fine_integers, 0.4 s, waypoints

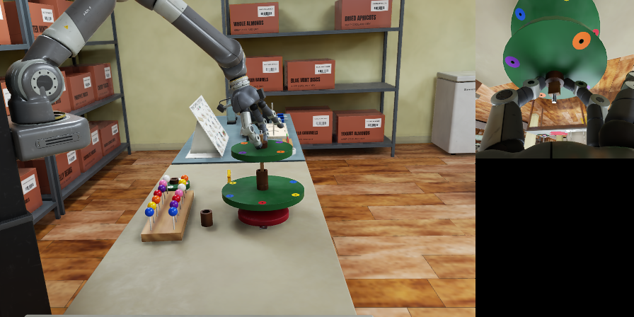R 605 -314 260, 13 -31 -94, 92 38 0, 31, tips 0 -28 175, 30 126 156, 0 25 177, -30 126 156. Base. Camera -308 -1205 580, 65 71 -28, 73 -68 -4
60498,-31414,25986,15811,23606,-2712,3053,0,-2840,17491,3034,12600,15577,0,2542,17727,-3034,12611,15569,0,0,0

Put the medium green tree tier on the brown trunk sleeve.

60498,-31414,20586,15791,23645,-2791,1574,0,229,16210,3034,12626,15552,0,-2040,15331,-3034,12645,15554,31,0,3
